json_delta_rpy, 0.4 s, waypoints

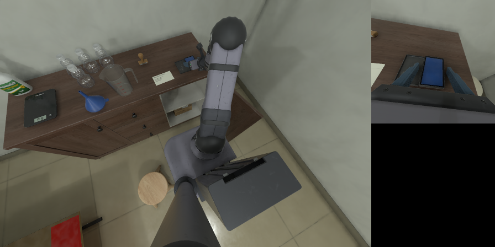R 620 -203 802, 79 -1 -61, 0 -100 1, 92. Camera -8 125 1431, 34 -15 -93, -41 -91 0

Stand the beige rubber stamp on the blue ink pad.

{"arm": {"position": {"x": 8.7, "y": 20.4, "z": 39.4}, "rotation": {"roll": -0.1, "pitch": 0.2, "yaw": 0.1}}}
